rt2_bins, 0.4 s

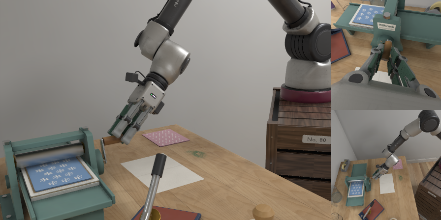R 726 447 121, 40 62 -68, 70 -68 -21, 21. Camera 340 1257 412, 30 -92 -26, -95 -30 -4

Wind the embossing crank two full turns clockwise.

0 145 112 111 128 128 128 226
